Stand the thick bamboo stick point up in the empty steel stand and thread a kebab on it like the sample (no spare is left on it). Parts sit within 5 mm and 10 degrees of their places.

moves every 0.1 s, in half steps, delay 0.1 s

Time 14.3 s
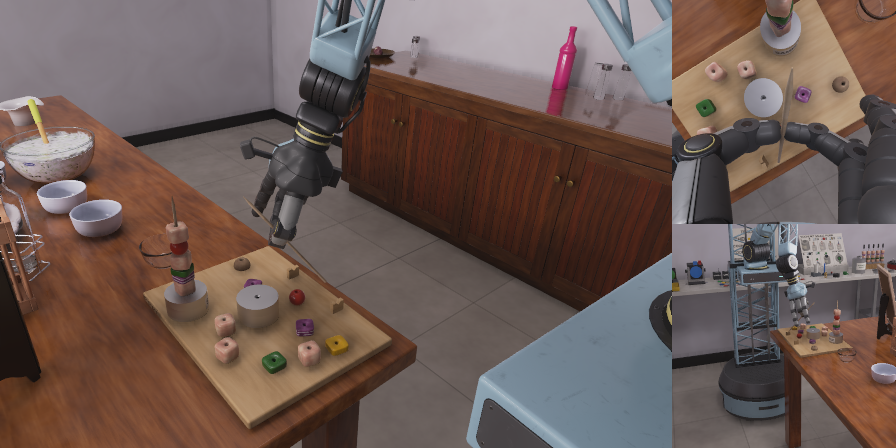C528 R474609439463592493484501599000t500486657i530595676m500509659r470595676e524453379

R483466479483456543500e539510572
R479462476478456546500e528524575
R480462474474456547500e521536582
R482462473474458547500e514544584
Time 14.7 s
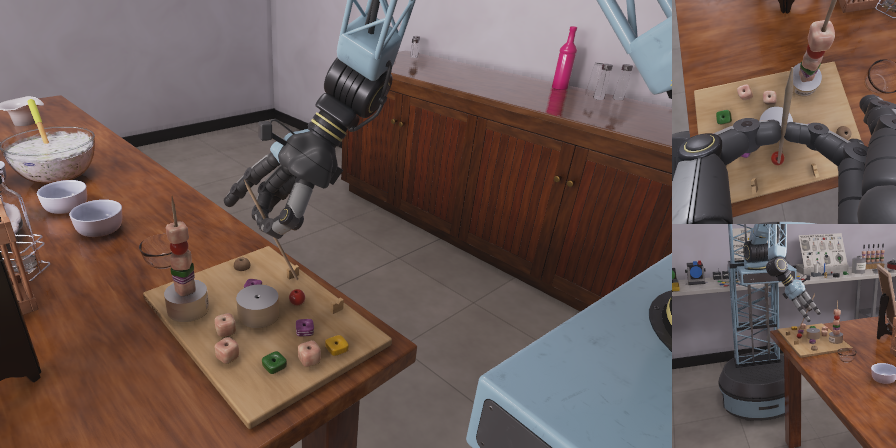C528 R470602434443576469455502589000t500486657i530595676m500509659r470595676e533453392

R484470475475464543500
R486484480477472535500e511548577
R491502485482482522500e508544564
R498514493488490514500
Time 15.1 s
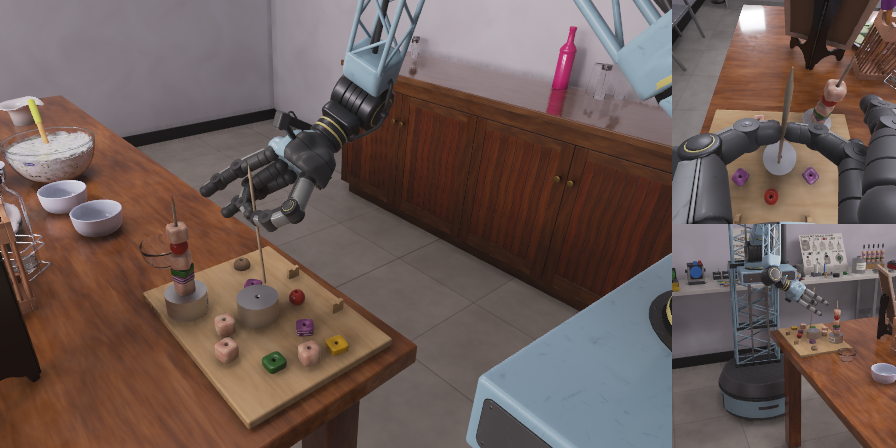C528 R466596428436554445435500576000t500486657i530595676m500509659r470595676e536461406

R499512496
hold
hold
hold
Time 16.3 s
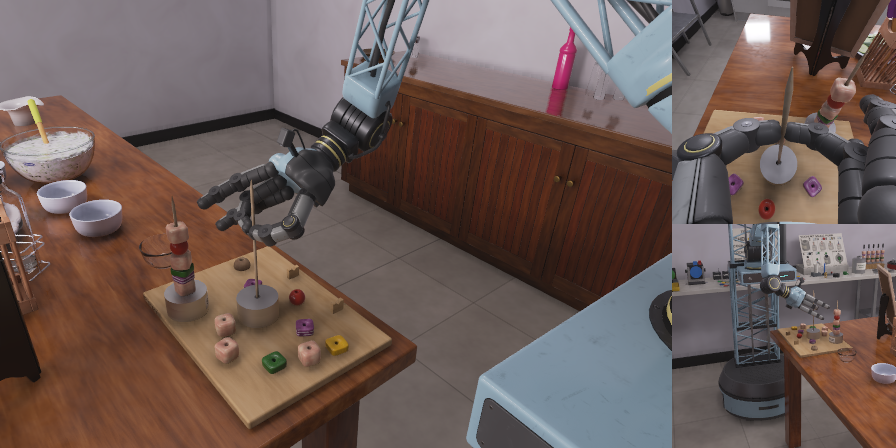C528 R466602427435550443433498574000t500486657i530595676m500509659r470595676e535468414

R500522500
R500526500
R500524500
R500520498
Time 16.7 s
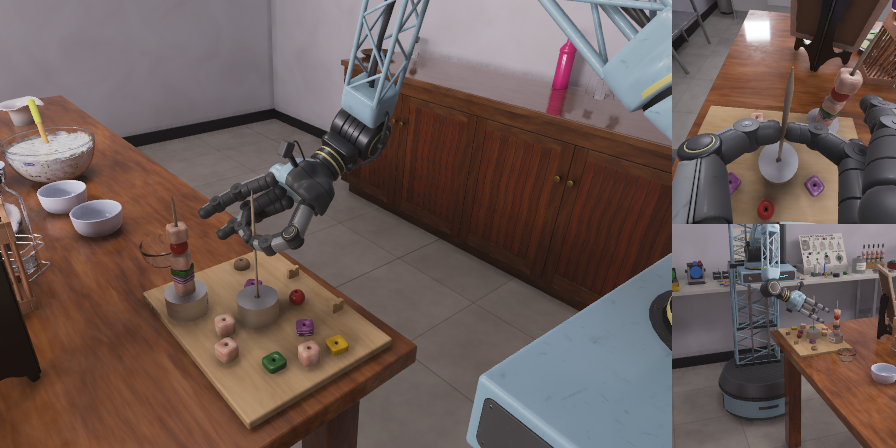C528 R465607428435550443433498574000t500486657i530595676m500509659r470595676e534471416

R500514498
R500510500
hold
R502500500
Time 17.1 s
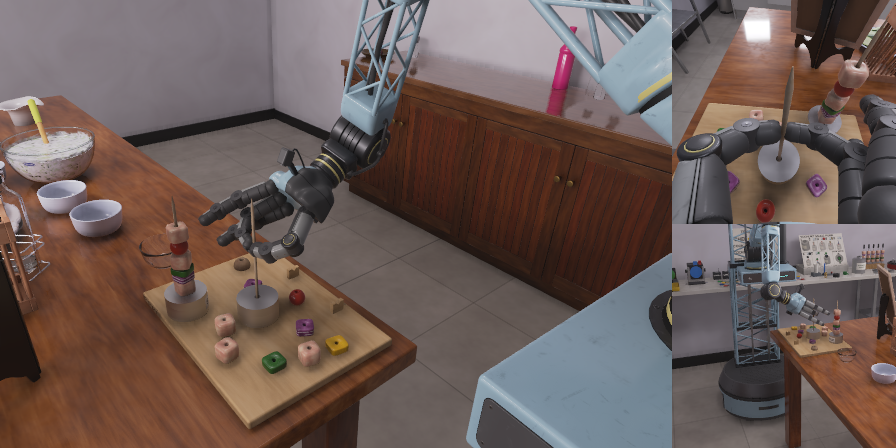C528 R465610428435550443433498574000t500486657i530595676m500509659r470595676e533473418

hold
hold
R500502500t500503498m500495498
Rt500501499m500498499
Rt500499500m500501500
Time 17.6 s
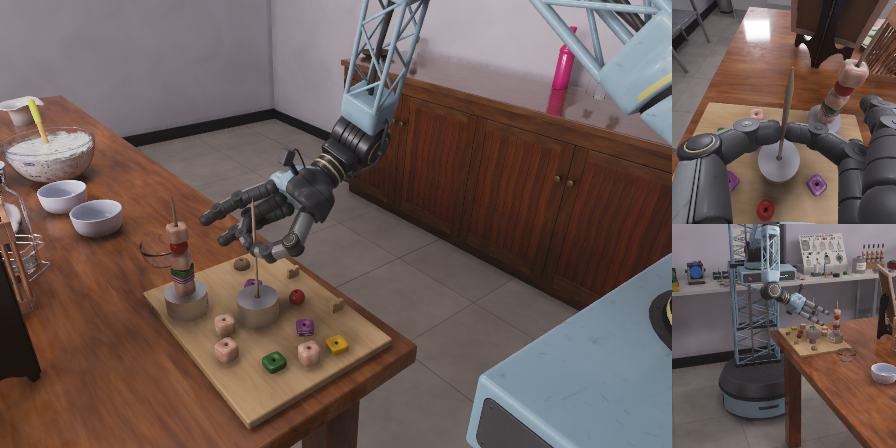C528 R466610428435550443433498574000t500486657i530595676m500509659r470595676e533473418

R502500500
R503498503t500499500
R505498503t500499500m500501500
R512496509t500496500m500503500
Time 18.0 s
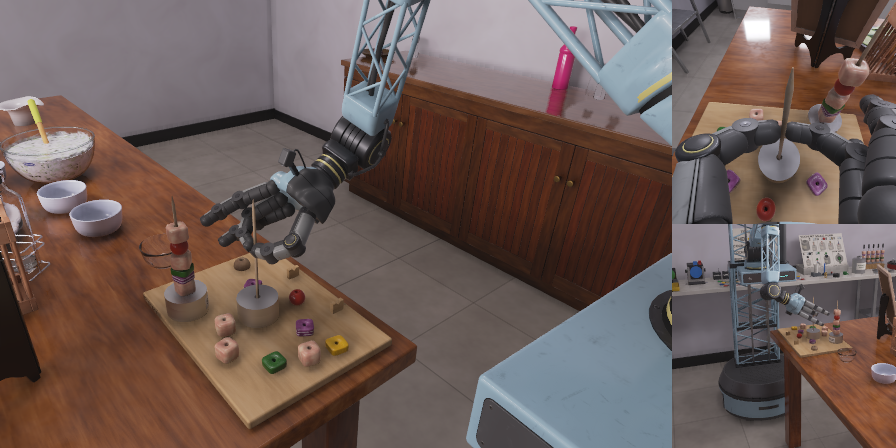C528 R466610428435550443433498574003t500485658i530595676m500510660r470595676e533474418

R523494516501502496500t500492500i500510495m500509500r500510495e505492495
R536490521505506489500t500489500i500517491m500512500r500517491e507476481
R543492517511512480500t500488501i500517490m500513500r500517490
R539498500517520467500t500488500i500516489m500512500r500516489
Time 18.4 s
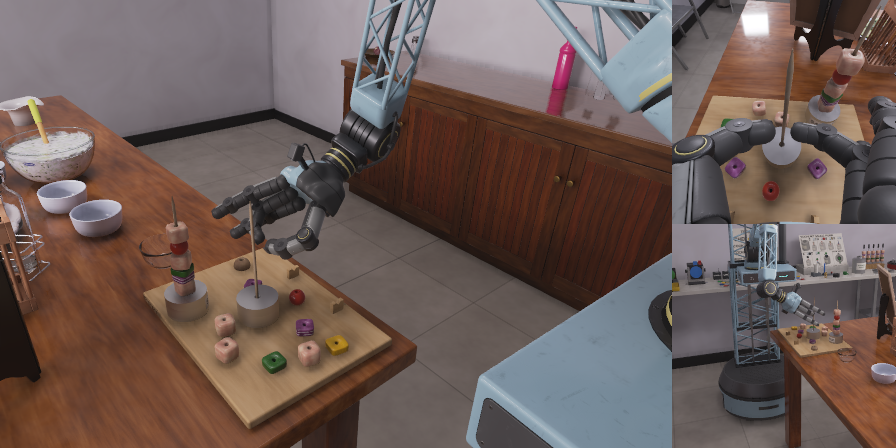C528 R471609431436554446435500576019t500477658i530606671m500519660r470606671e534472417

R532508479520526455500t500488502i500513491m500512500r500513491
R524512463521530450500i500512491m500509500r500512491
R523514458523532450500t500495500
R525514459520532454500i500504496r500504496e491446399
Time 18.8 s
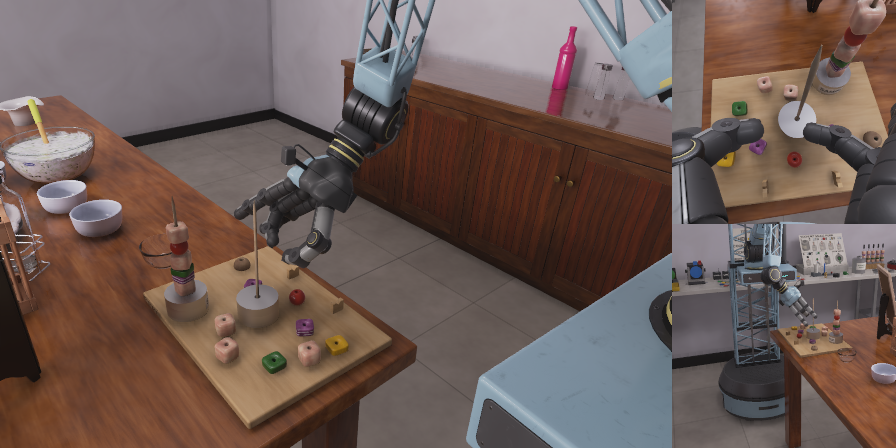C528 R478611427447577465451506587044t500465659i530622660m500532660r470622660e534459401

R523518458519532459500e486460408
R523522458516532461500i500501499r500501499
R520524455515532465500
R518528453515534467500
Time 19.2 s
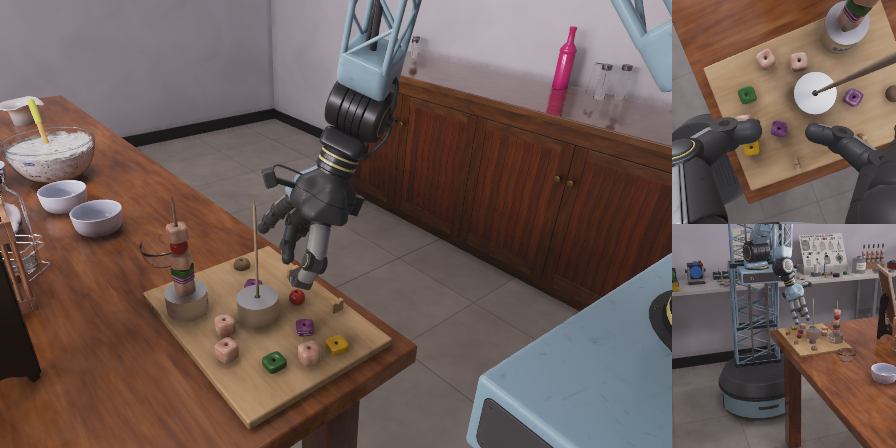C528 R484615420465593485475506597046t500464658i530624657m500534660r470624657e531450383

R518530453514534469500e466496430
R515526456513532472500e469500436
R514520462510528478500e466504438
R513516466509526480500e459512428
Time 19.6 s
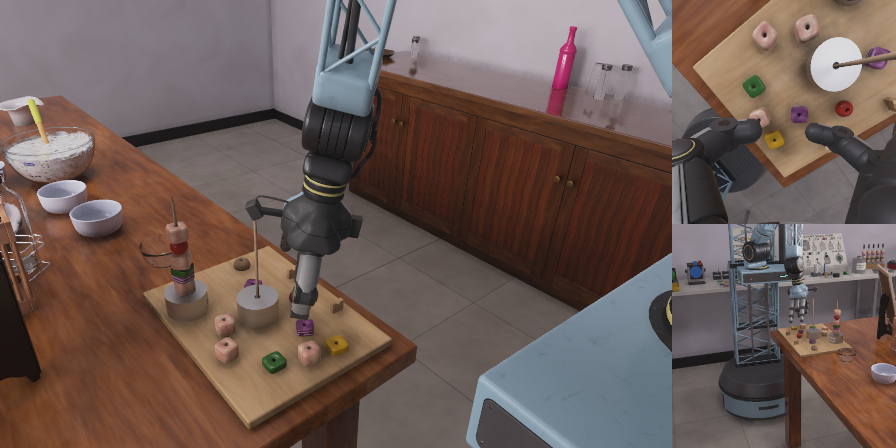C528 R488621411482598499499500600046t500464658i530625657m500534660r470625657e525449369

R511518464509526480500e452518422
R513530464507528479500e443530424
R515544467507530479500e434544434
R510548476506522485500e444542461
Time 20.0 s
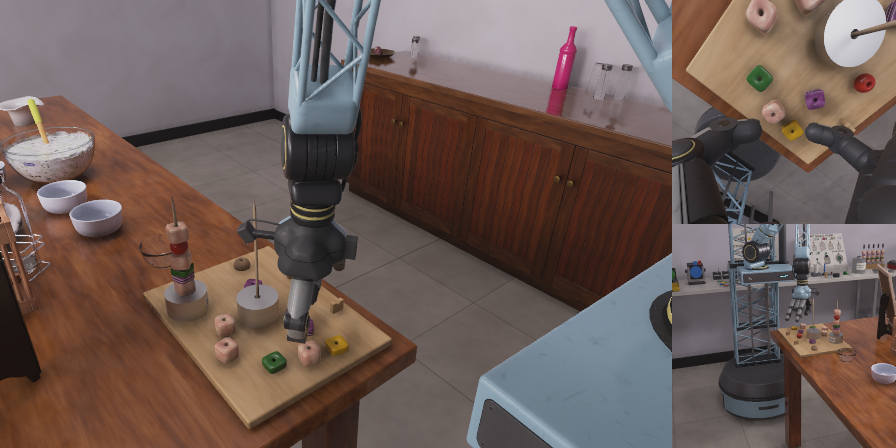C528 R491626404496600506518495598046t500464658i530625657m500534660r470625657e517452355

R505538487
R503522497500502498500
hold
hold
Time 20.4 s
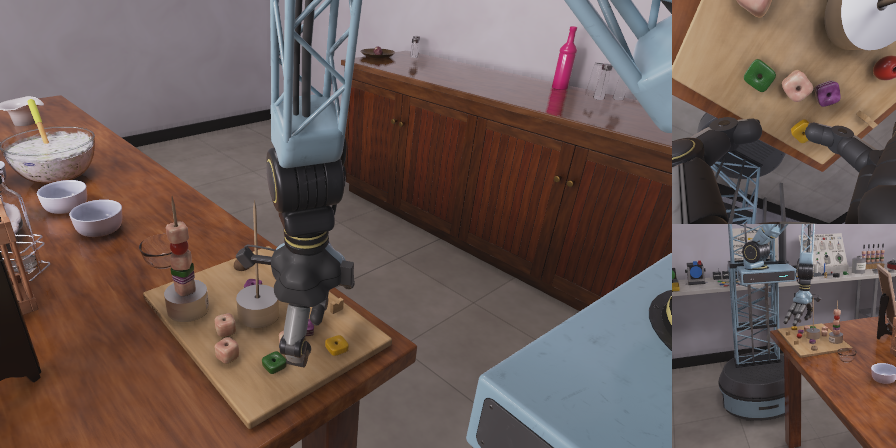C528 R492632402502600508525491597046t500464658i530625657m500534660r470625657e508458351

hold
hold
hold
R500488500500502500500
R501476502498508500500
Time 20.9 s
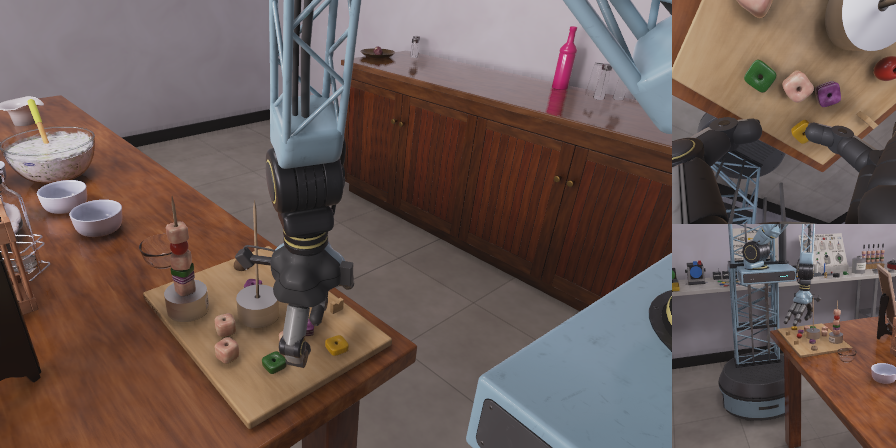C528 R492632402502600508525491597046t500464658i530625657m500534660r470625657e508459351

R501474502498520500500
R501484504498534500500
R499496504498548500500
R499502506498560500500
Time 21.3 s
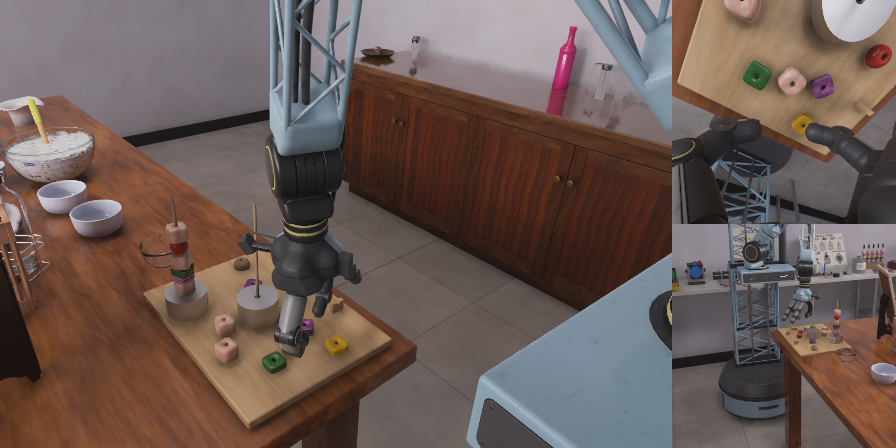C528 R492628403503600507537492593046t500464658i530625657m500534660r470625657e509457346

R499502506498568501500
R499500506498570501500
R497500512496570501500
R492500516496568501500
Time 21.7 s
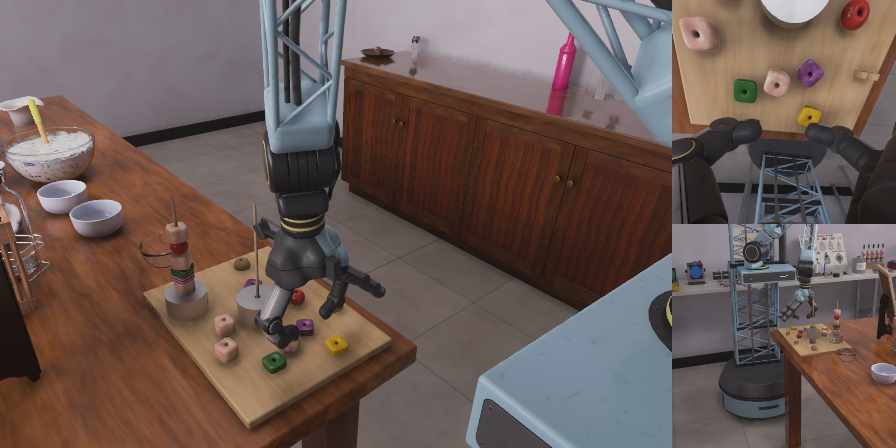C528 R492628404505600503574494567046t500464658i530625657m500534660r470625657e504461342

R481494520499566498500e469534469
R470488519503562497500e464540454
R465498516505552495500
R469514515505540495500
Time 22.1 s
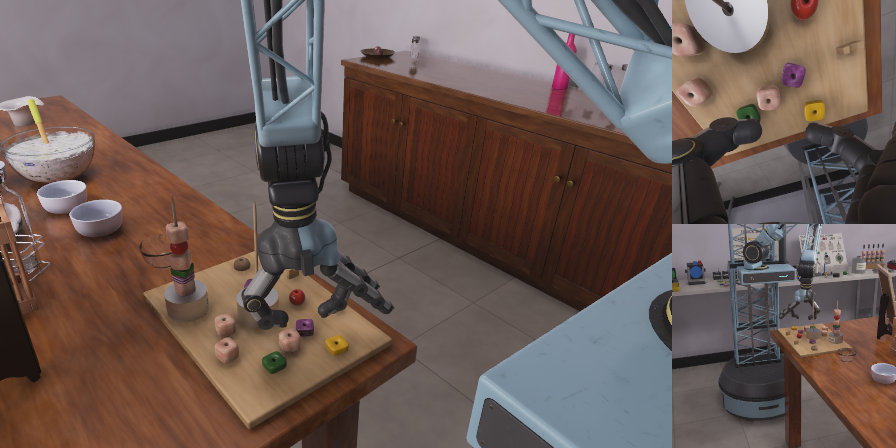C528 R488627407506600499597494525046t500464658i530625657m500534660r470625657e498468336

R483528510503522497500
R491530502500510498500
R498520501
hold
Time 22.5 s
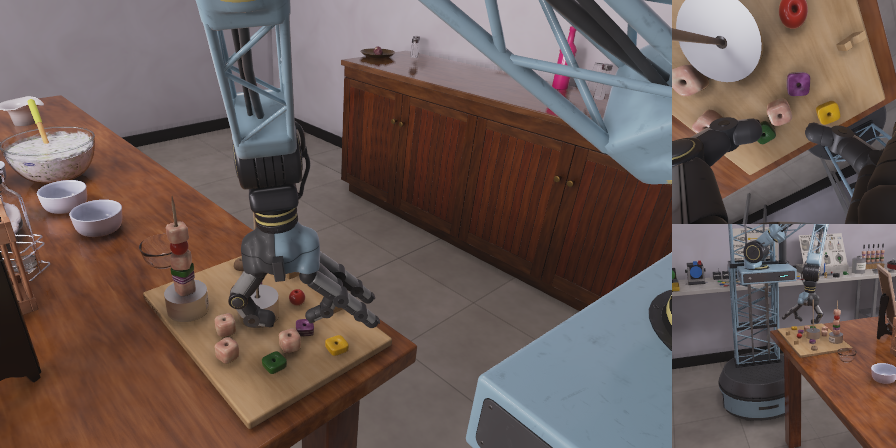C528 R484632409509600500599491506046t500464658i530625657m500534660r470625657e492476333

hold
hold
hold
R502510499
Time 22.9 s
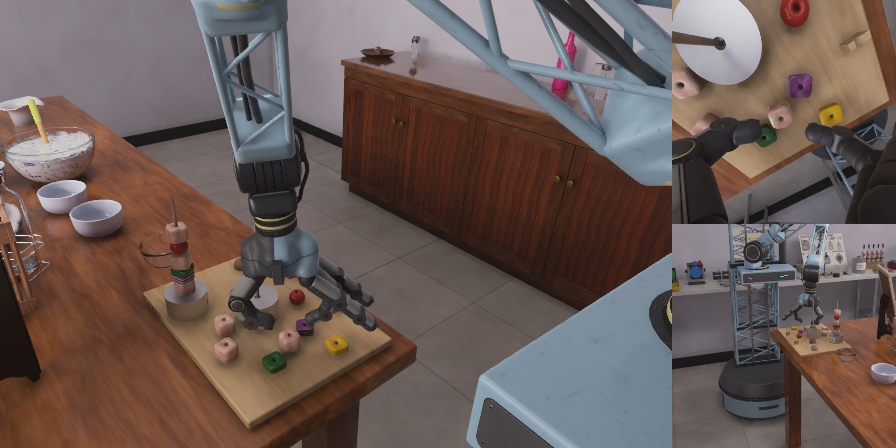C528 R484632409509600500599491505046t500464658i530625657m500534660r470625657e492477333

R502520499500498500500
R500530498
R500534500
R500534500
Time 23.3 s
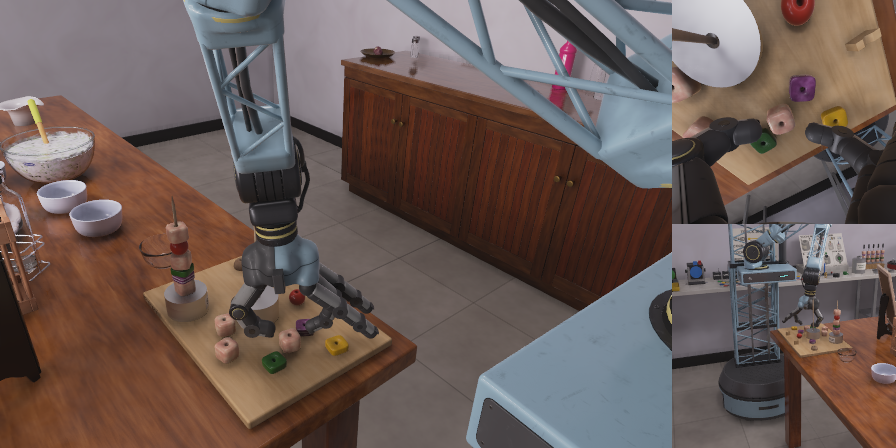C528 R484637409509600500599491506046t500464658i530625657m500534660r470625657e490479335

R502528500
R500518498
R500510500
hold
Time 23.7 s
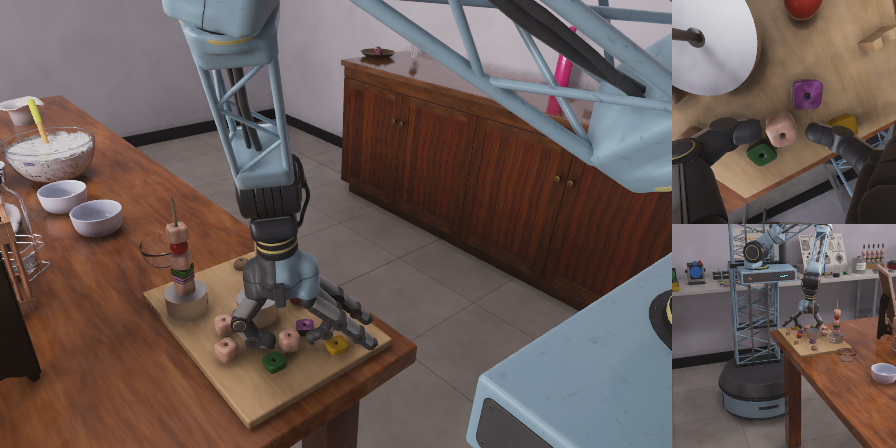C528 R484642409509600500599491506046t500464658i530625657m500534660r470625657e488482337

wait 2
Rm500499500
Rt500504500m500495500
Rt500508500m500492500
Rt500510500m500489500
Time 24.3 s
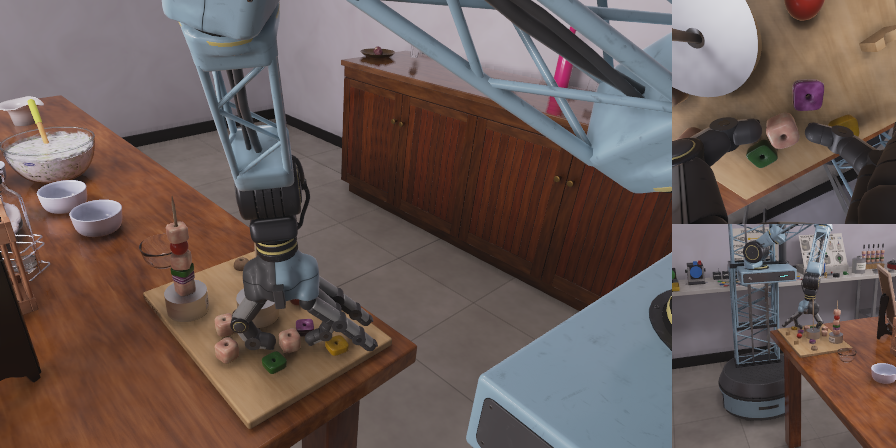C528 R484642409509600500599491506045t500464658i530625657m500533660r470625657e488482338

Rt500511500m500488500
Rt500511500m500490500
Rt500498499m500499499
Rt500499498i500494505m500496497r500494505
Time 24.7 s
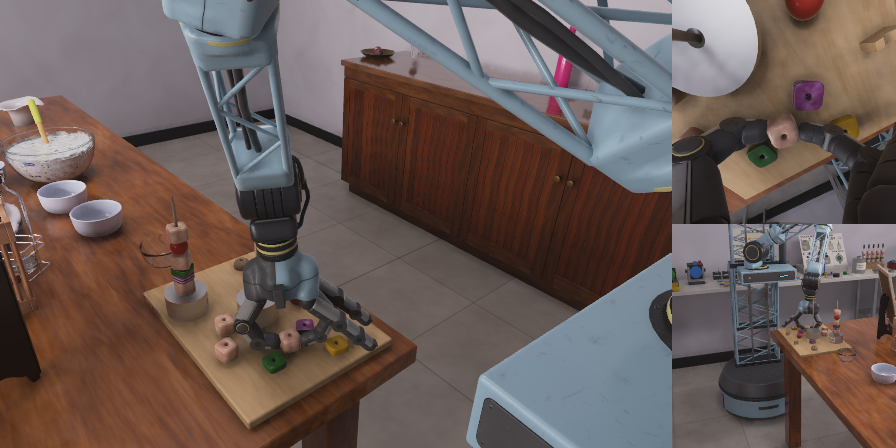C528 R484642409509600500599491506028t500473659i530625657m500524661r470625657e488482338

R502500500i500493506r500493506
R502488500t500503498i500493506m500493497r500493506
R501468502500500502500i500492506m500495499r500492506e513480489
R505436505497502505500i500492506r500492506e532454496
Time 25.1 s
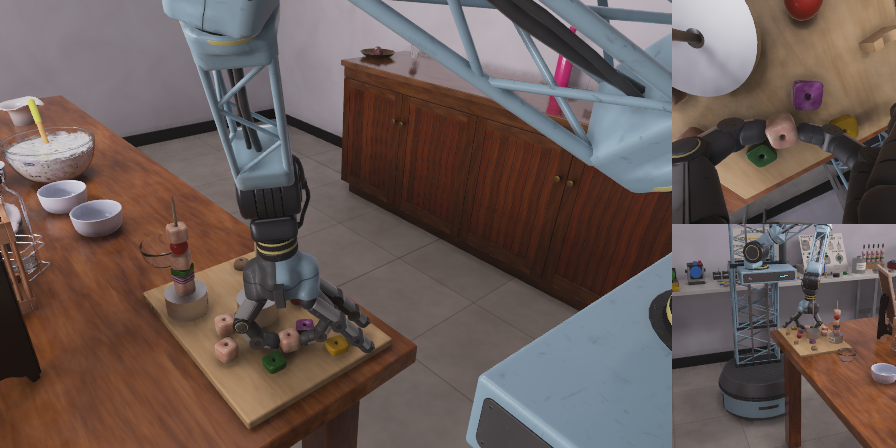C528 R484642409509600500599491506029t500471658i530619662m500523660r470619662e488482337

R507408512492504508500i500492506r500492506e549432508
R503382521489504512500i500492505m500495498r500492505e564418514
R491370529489506510500i500493504r500493504
R475366527
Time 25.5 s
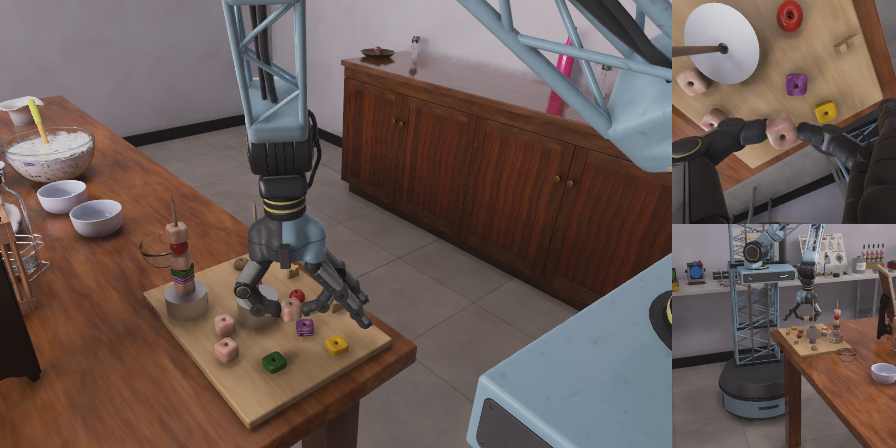C528 R485625411503600496600497505029t500471658i530610669m500523660r470610669e497469338

R461366525499502498500i500495503r500495503
R456366526501500494500i500495503r500495503e532470463
R458370535501502494500e523478473
R460390545504506493500
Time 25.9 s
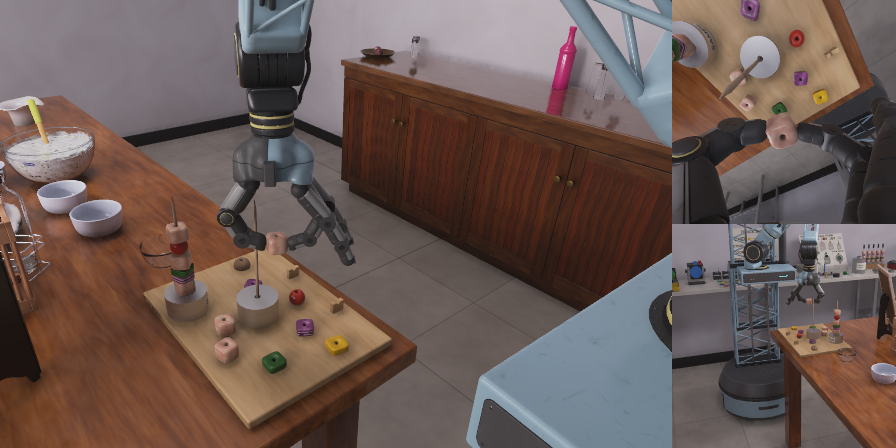C528 R478597416502600494600498503029t500471658i530603672m500523660r470603672e508459333

R460416552506508491500
R464452544508508492500
R473478532508506494500
R485494519505504495500
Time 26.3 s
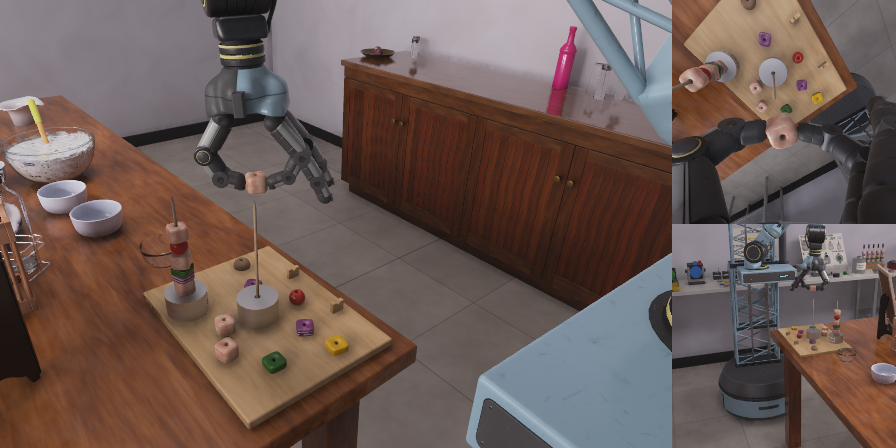C528 R471579425507600497600493498029t500471658i530601674m500523660r470601674e507459332

hold
hold
hold
R502510507
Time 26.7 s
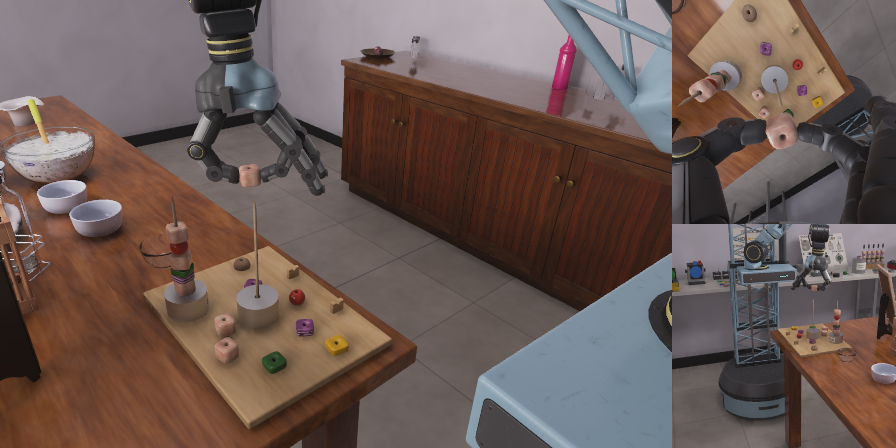C528 R469579428509600499599491496029t500471658i530601674m500523660r470601674e505461332

R505524512
R505532512
R501532504
R498530500
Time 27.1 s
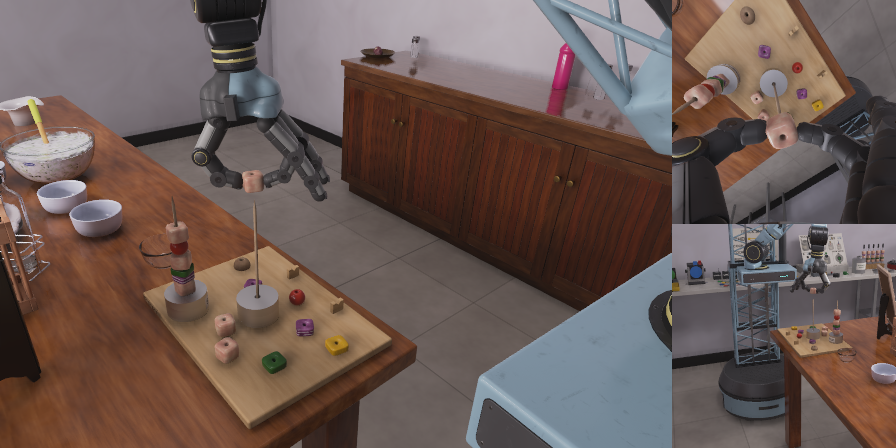C528 R469583429509600499599491496029t500471658i530601674m500523660r470601674e503463333

R500528500
R502530500
R500536500496500501500e482520512
R498542500484502500500
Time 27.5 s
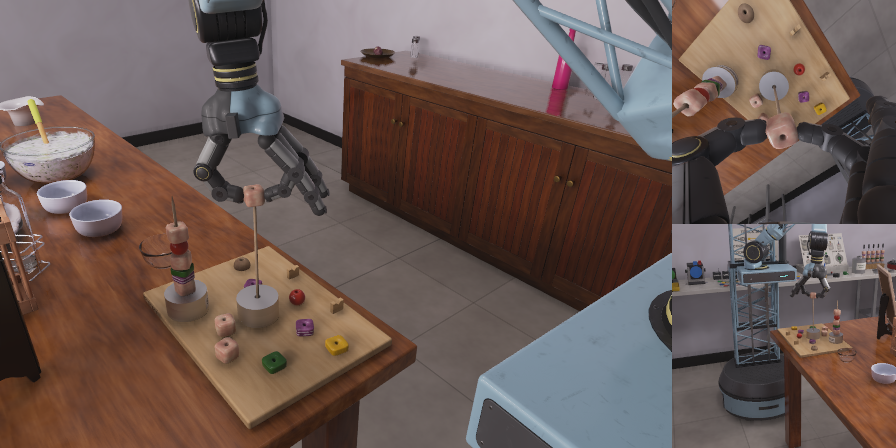C528 R469589429509600499600491496029t500471658i530601674m500523660r470601674e501465335

R500544500471502501500
R501544502462504503500
R502544500460504502500
R498544500458504502500
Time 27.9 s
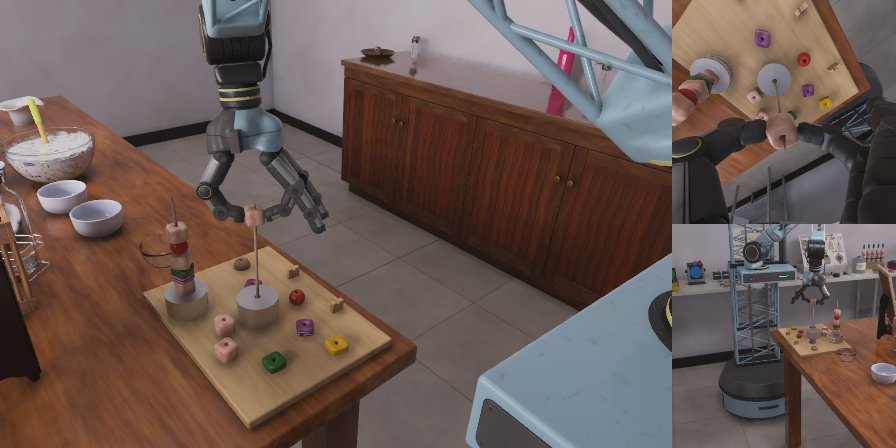C528 R469597429508598483599491496029t500471658i530601674m500523660r470601674e497471347

R498544500460504504500
R500544502460504504500
R502546500460504502500
R500560500470504503500
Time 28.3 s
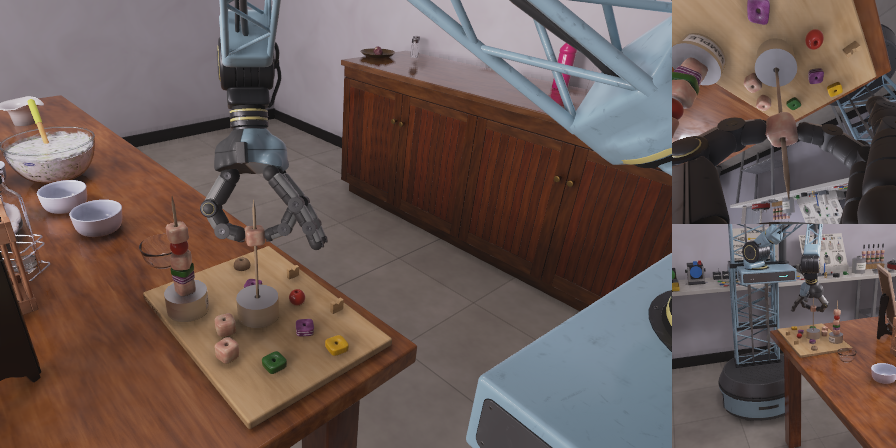C528 R469606428507590457599491496029t500471658i530601674m500523660r470601674e493480366

R500572500483502502500e481560551
R499576498491502502500e478558529
R499572498
R500562500
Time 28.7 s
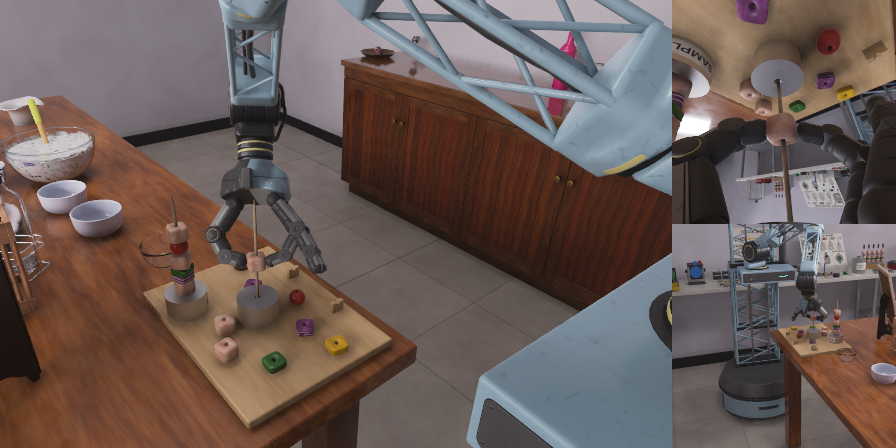C528 R468619428505582444599491496029t500471657i530601674m500523660r470601674e489492378

R500548500
R499534498
R500522500502500500500
R500510500
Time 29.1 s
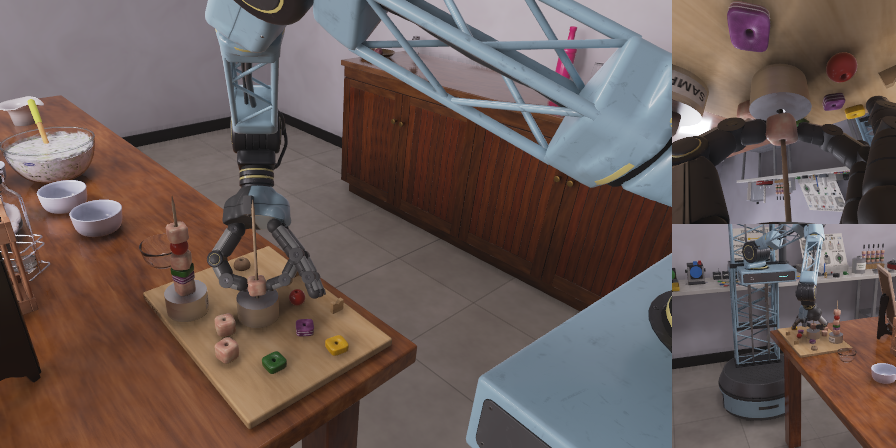C528 R468630427505582443599491495029t500471657i530601674m500523660r470601674e487499381

hold
hold
hold
R502500500t500502500m500496498
R502502500t500501500m500498499
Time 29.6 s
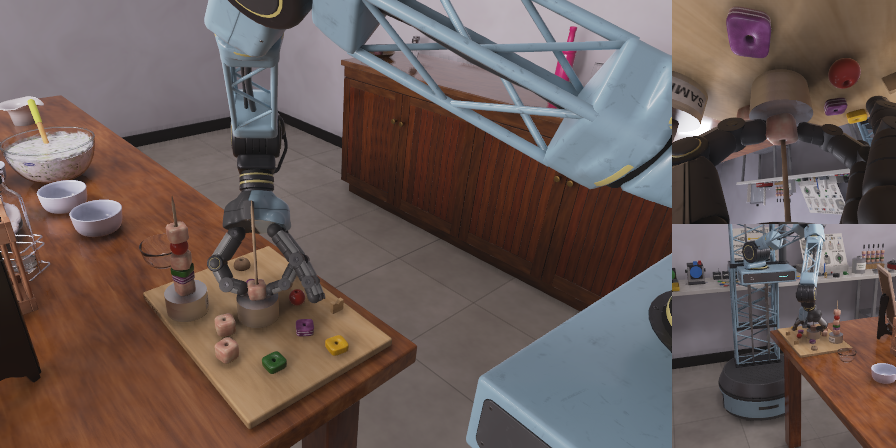C528 R468632427505583444599491495029t500471657i530601674m500523660r470601674e487500381

Rt500499500m500501500
R500500502
R499498504t500499500m500501500
R500498506t500499500m500501500
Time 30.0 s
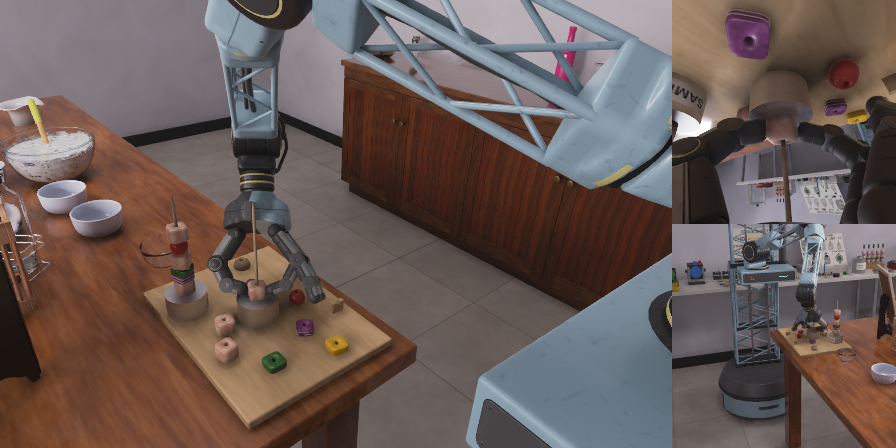C528 R468632428505583444599491495031t500470658i530601674m500524660r470601674e487500381

R500496515t500496500m500503500
R502492523t500492501i500508495m500509500r500508495
R511484540506498501500t500495500i500516490m500507500r500515490
R527480548511496505500t500498500i500516489r500516489e509484504
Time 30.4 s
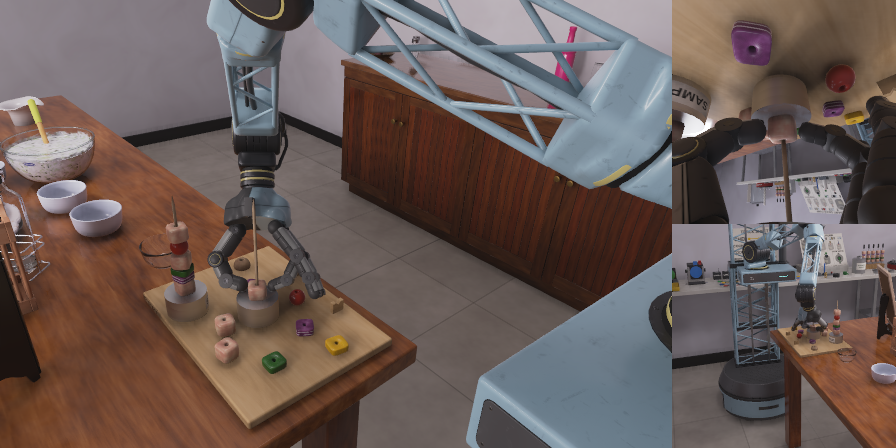C528 R468631430505583444599491495037t500467658i530602673m500528660r470602673e487500383

R557474537520494509500i500515489r500515490e515454481
R582476517530492512500i500510492r500510492
R601480493538488514500i500507494r500507494
R605488475540484512500i500504497r500504496
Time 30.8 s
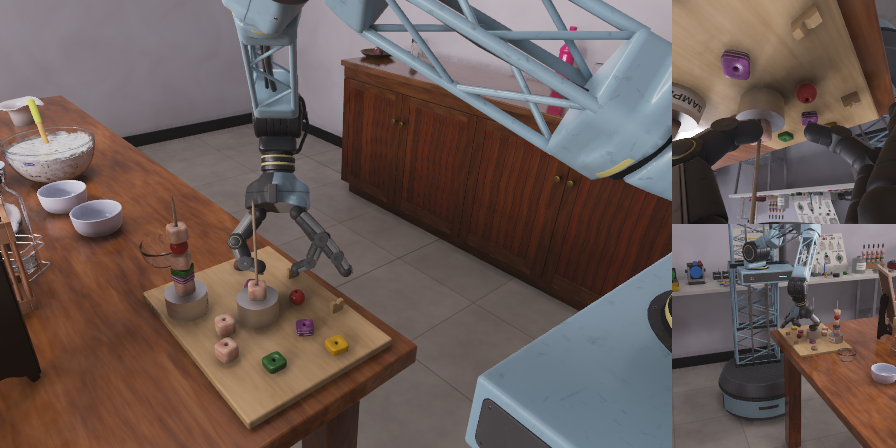C528 R478627438502589455600497498044t500465658i530620661m500532660r470620661e491492380

R588502454539482510500i500502498e528418421
R559512439536482505500r500502499
R516512430533482500500
R482510432532482496500i500504496
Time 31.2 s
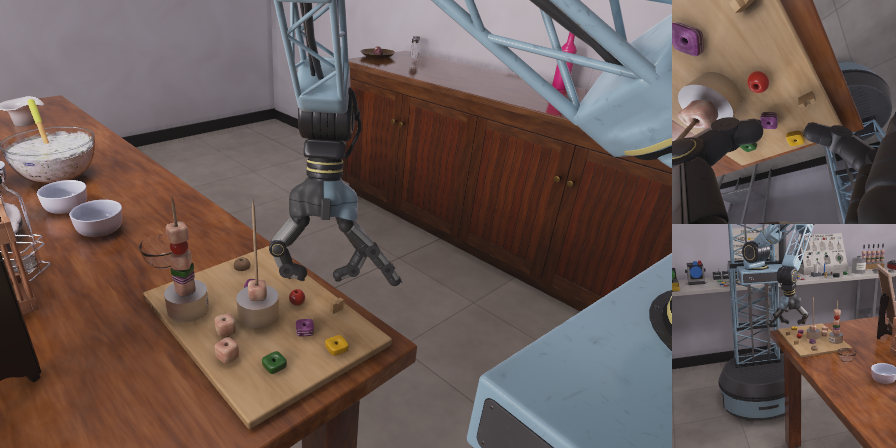C528 R495627431497598479599505510044t500465658i530623659m500532660r470624657e497475366

R465518444528484495500i500505496
R465532458522488495500
R476536480
R490530491504498499500i500501499
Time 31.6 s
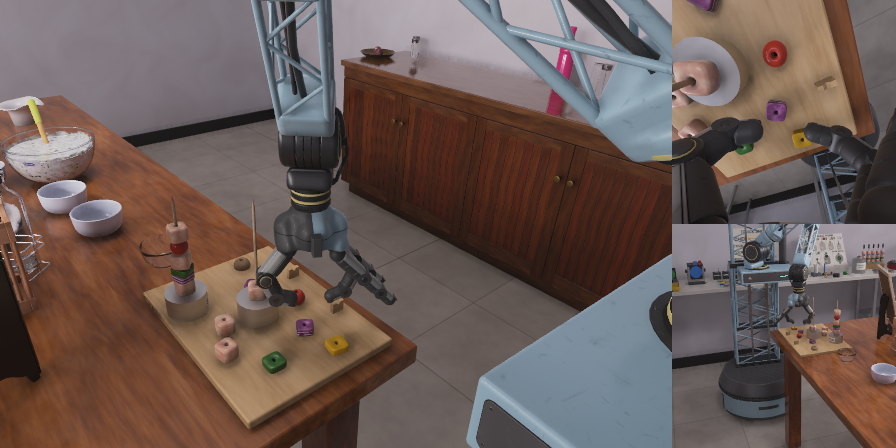C528 R490631420501600498598500521044t500465658i530624658m500532660r470625657e496472349

R497516497e490514499
R500506498
R500500500
hold
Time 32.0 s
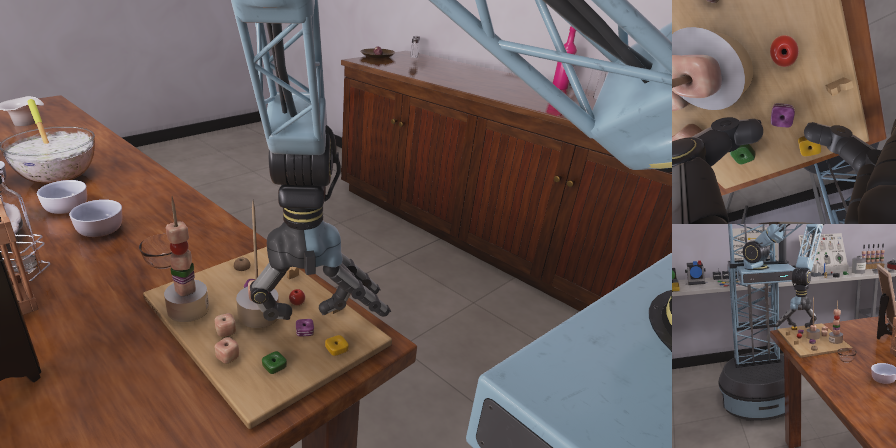C528 R489635419501600500598499522044t500465658i530625657m500532660r470625657e494475347

R502502500
R500508500
R500516500
R498526500
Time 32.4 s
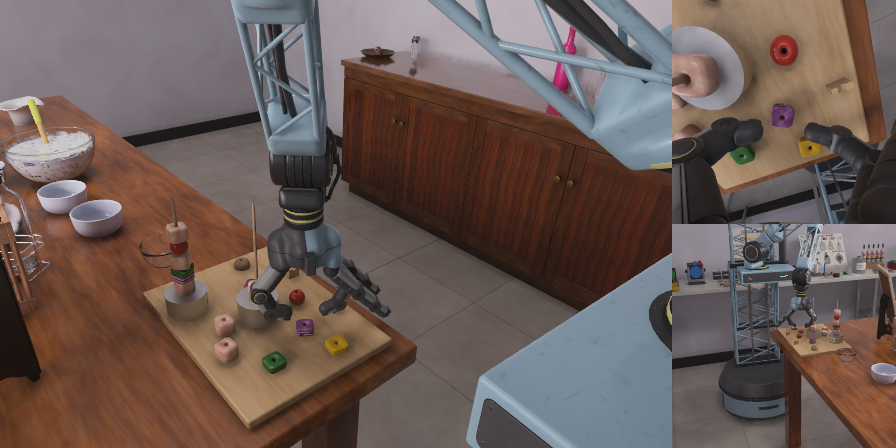C528 R489636419501600500598499522044t500465658i530625657m500532660r470625657e493475348

R500530500
R500530500
R502524500
R500516498
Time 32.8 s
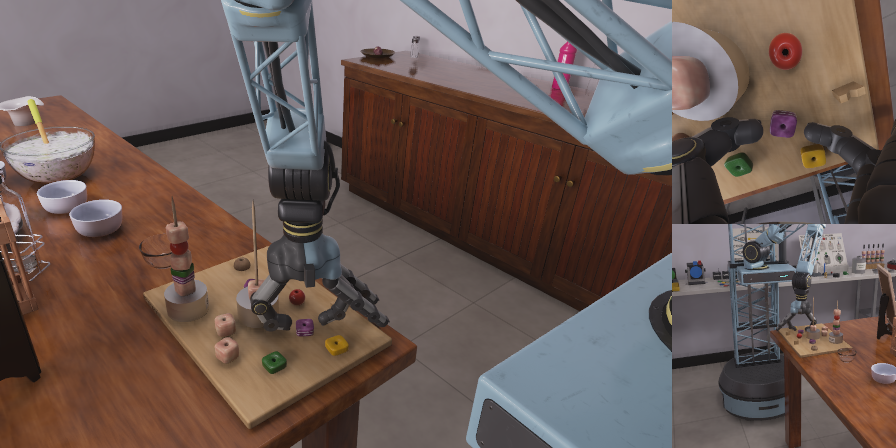C528 R489641419501600500598499522044t500465658i530625657m500532660r470625657e491478351

R500508500
hold
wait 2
Rt500505500m500496500
Rt500508500m500493500
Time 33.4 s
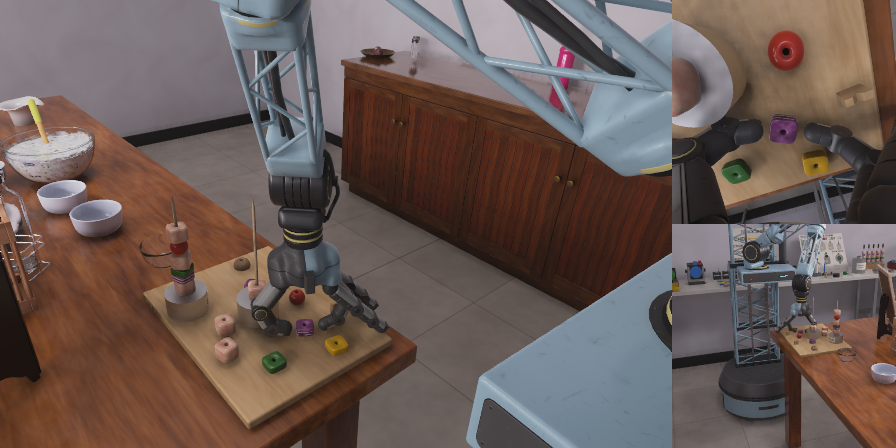C528 R489643419501600500598499522044t500465658i530625657m500532660r470625657e490480352

Rt500511500m500490500
Rt500511500m500489500
Rt500509500m500489500
Rt500496500m500499499
